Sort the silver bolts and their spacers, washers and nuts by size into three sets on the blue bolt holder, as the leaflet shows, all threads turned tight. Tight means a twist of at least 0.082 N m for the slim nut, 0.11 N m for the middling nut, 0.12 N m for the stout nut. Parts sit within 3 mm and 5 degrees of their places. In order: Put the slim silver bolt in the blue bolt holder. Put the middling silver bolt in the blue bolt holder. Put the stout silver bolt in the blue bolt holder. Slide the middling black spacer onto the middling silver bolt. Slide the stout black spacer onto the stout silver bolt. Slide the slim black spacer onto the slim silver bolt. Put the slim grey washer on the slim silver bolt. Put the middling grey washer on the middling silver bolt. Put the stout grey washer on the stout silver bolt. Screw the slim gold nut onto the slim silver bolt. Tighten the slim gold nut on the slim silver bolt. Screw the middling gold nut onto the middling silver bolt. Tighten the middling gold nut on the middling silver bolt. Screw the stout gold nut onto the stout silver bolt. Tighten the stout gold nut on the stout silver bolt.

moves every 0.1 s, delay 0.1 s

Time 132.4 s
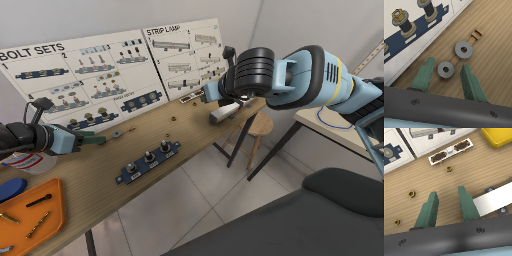C548 R514569347470571564591501542033e606545308 L420589320528574561591500459044e367547218 E480548

L501510502
L501508502
hold
hold
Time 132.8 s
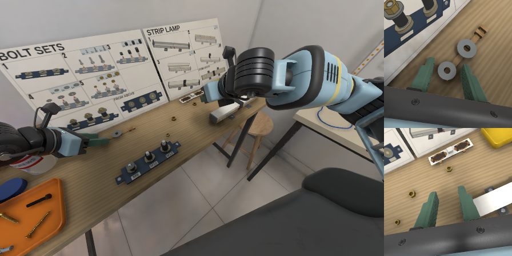C548 R514569347470571564591501542033e606545308 L420593321528574561591500459044e367549219 E480548

hold
L500500500500499500482
hold
hold
hold
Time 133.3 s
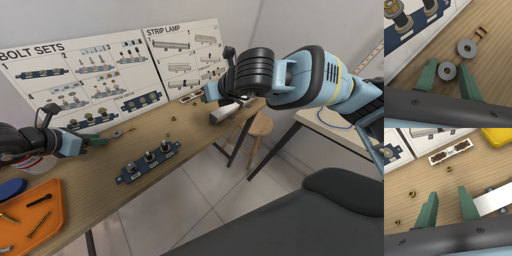C548 R514569347470571564591501542033e606545308 L420593321527574562591500459029e368549219 E480548

L501494499500501500500
L504485498
L514477495500503501500
L530475489500506500500
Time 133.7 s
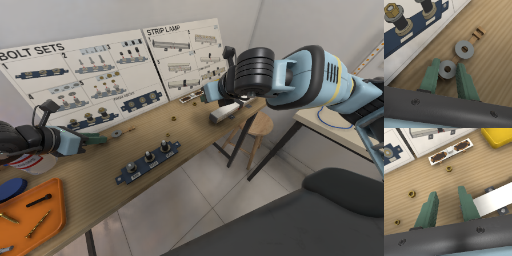C548 R514569347470571564591501542033e606545308 L421590320528574561591500459028e367548219 E480548

L542479485499507500500e502490510
L547485483499508501500e505491516
L549491482500509501500e507495518
L549494482500510500500
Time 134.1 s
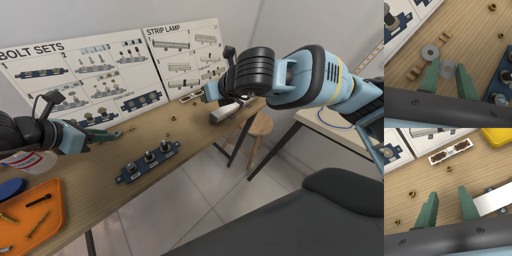C548 R514568347470571564591501542033e606545308 L437581314533574558587501450028e369544223 E480548

L548498482500509499500
L549502482500508499500
L544505484500507500500
L533507488500505500500
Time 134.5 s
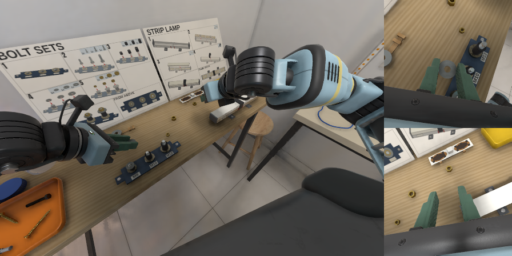C548 R514568347470571564591501542033e606545308 L458579306541574554579501439028e373545232 E480548

L519507493500503500500e507501511
L507504497
hold
hold
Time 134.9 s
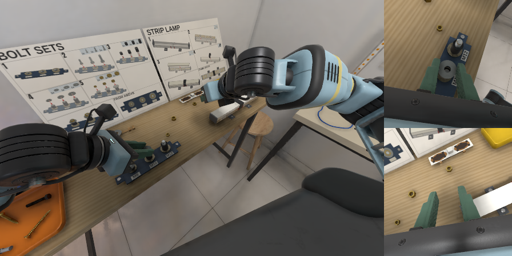C548 R514568347470571564591501542033e606545308 L468582303543574552576501435028e376546237 E480548

L500500500
L500501500
L499503499499500499500
L499504498
L499504499
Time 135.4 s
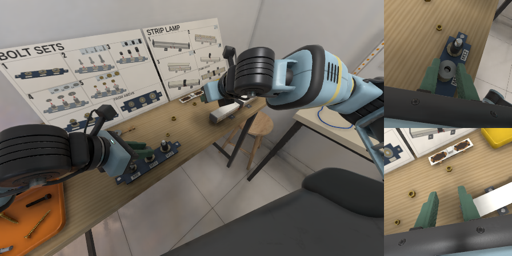C548 R514568347470571564591501542033e606545308 L468582303544574551576500435028e376546237 E480548

L500505500
L500505500
L500505500
L500506500
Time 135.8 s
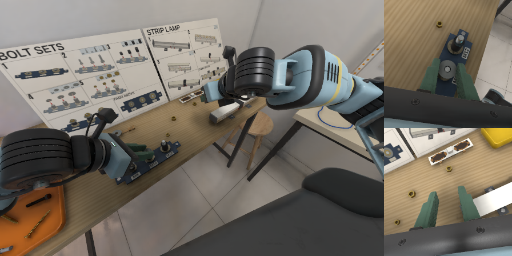C548 R514568347470571564591501542033e606545308 L468585302544574551576500435028e376547237 E480548

L500506500
L500504500
L500502500
L500502500
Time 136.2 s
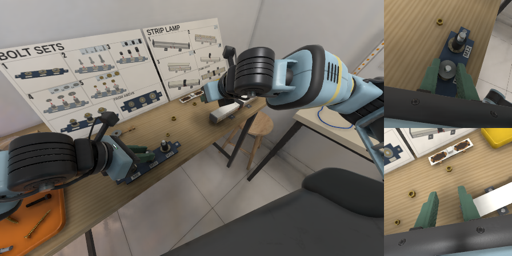C548 R514568347470571564591501542033e606545308 L468587302544574551576500435028e376549236 E480548

hold
hold
hold
L500502500500500500523
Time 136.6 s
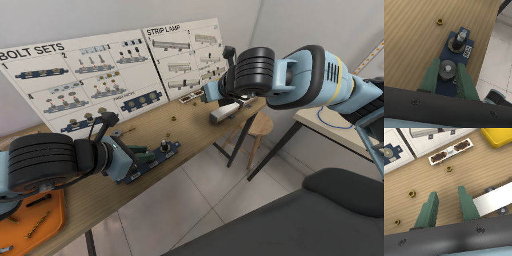C548 R514568347470571564591501542033e606545308 L468587302544574551576500435028e376549236 E480548

hold
hold
hold
L498492501
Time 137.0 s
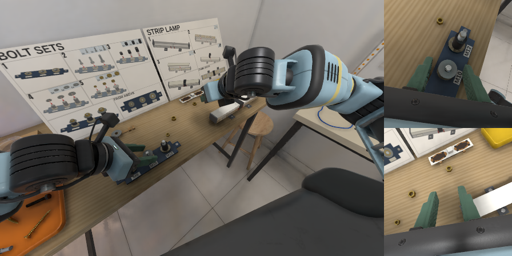C548 R514568347470571564591501542033e606545308 L468587302544574551576500435051e376549236 E480548

L495480504500499501500
L484477511499495501500
L468485521499490500500e494488491
L457493528500486500500e492493487
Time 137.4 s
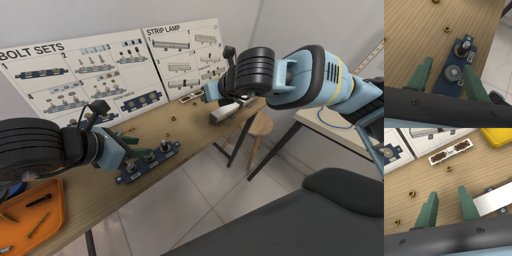C548 R514568347470571564591501542033e606545308 L462580306541574553579500439051e375546236 E480548

L454499530500484500500e494498489
L454503530500483500500e496501492
L454507530501483500500e497503494
L458510526501485500500
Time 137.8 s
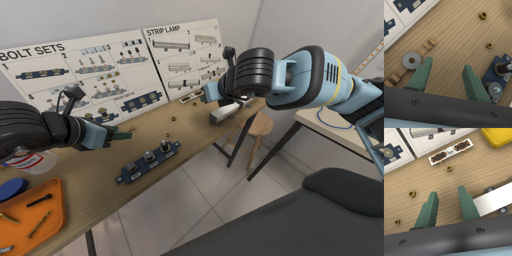C548 R514569347470571564591501542033e606545308 L443580319527574561592500460051e372544232 E480548

L467514521501488500500
L479513514501493500500
hold
L498501501
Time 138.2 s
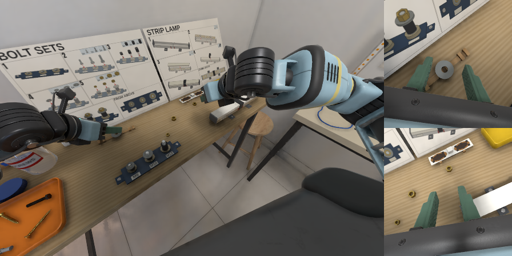C548 R514569347470571564591501542033e606545308 L430585327518574565596500474051e372547230 E480548

hold
hold
L501506501
L502511502
L502514503
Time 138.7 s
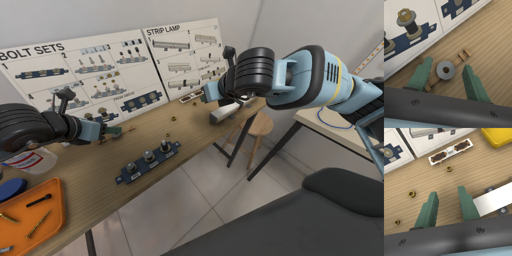C548 R514569347470571564591501542033e606545308 L430586327518573565596500474051e372548230 E480548

L501513503
L500511502
L500508501
L500504501
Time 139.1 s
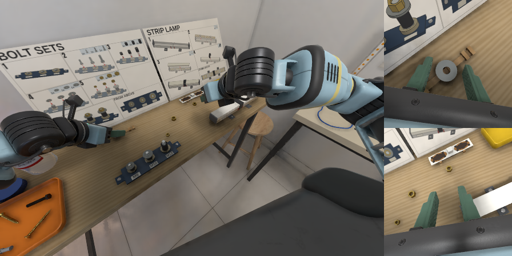C548 R514569347470571564591501542033e606545308 L431592328518574565596500473051e373550231 E480548

hold
hold
hold
L500500500500499500482
hold
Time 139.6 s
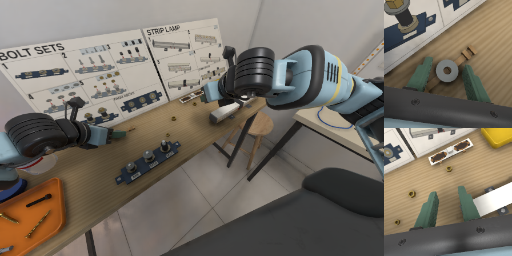C548 R514569347470571564591501542033e606545308 L431593328518573565596500474050e373551231 E480548

hold
hold
L502494499
L504484498500501500497
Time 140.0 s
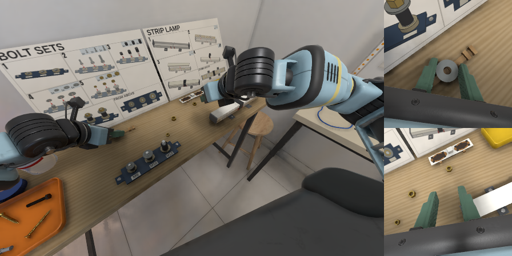C548 R514569347470571564591501542033e606545308 L431593328517574565597500474035e373551231 E480548

L514477495500501500497e501487505
L529474490500500500497e505486512
L541477487500500500500e509490518
L546483485500501500500e513493522
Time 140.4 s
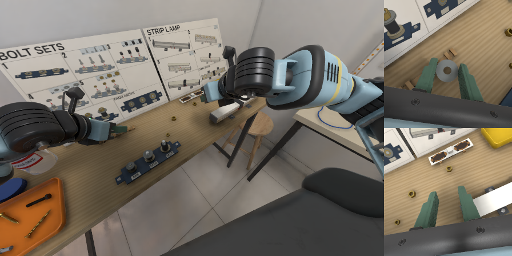C548 R514568347470571564591501542033e606545308 L440583325518573566596500474035e374547234 E480548

L548489484e515495524
L548493484500501501500
L549497483499501501500
L549499483
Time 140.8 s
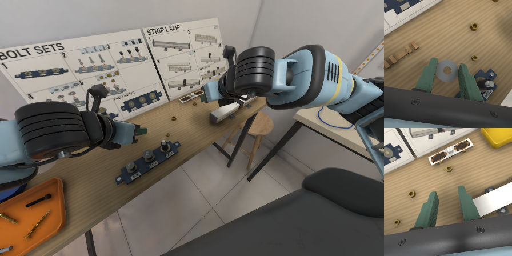C548 R514568347470571564591501542033e606545308 L464578317518573565596500472035e384544248 E480548

L543502486500501500500
L533506489e521501520
L520506493
L508502497
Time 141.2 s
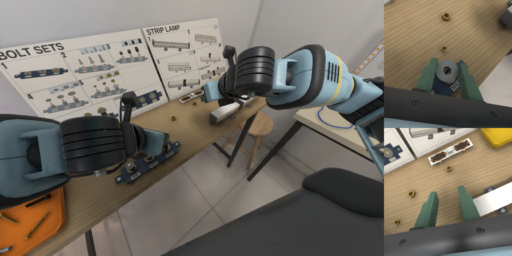C548 R514568347470571564591501542033e606545308 L477579312519573565596500472035e391545256 E480548

hold
hold
L501501500499500500500
L501503501
L501504501
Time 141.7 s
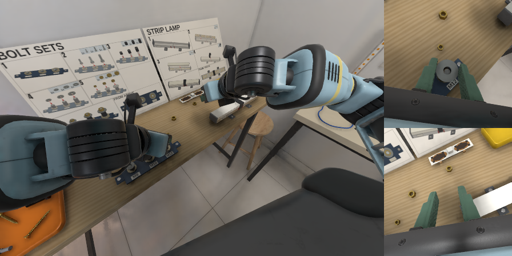C548 R514568347470571564591501542033e606545308 L479579312519574565596500472035e393545257 E480548

L500505500
L500505500
L500505500
L500506500
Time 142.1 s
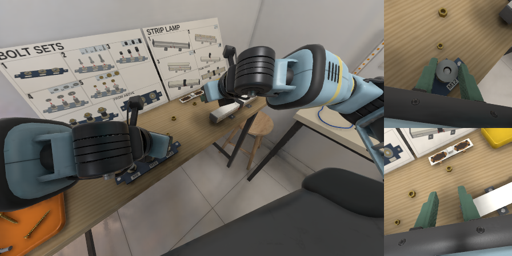C548 R514568347470571564591501542033e606545308 L479581312519574565596500472035e393546257 E480548

L500507500
L500506500
L500504500
L500502500
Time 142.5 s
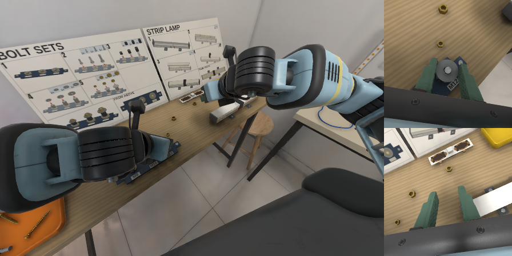C548 R514568347470571564591501542033e606545308 L479584312519574565596500472035e393548257 E480548

hold
hold
L499501500500500500513
hold
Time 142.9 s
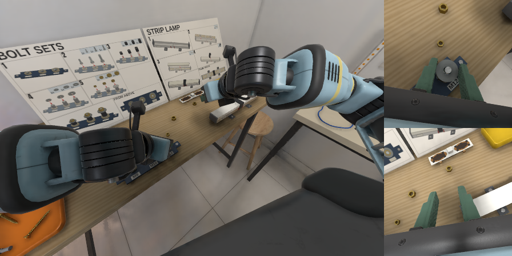C548 R514568347470571564591501542033e606545308 L479584312519574565596500472035e393548257 E480548

hold
hold
L501494500
L501484500
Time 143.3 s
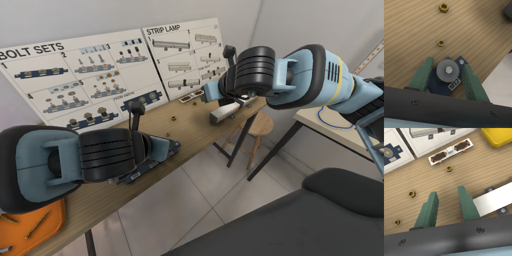C548 R514568347470571564591501542033e606545308 L479585312519574565596500472048e393548257 E480548

L500483506493495499500
L499493515481487496500e517486514
L499502521472481494500e526489519
L499506520470478495500e531493521
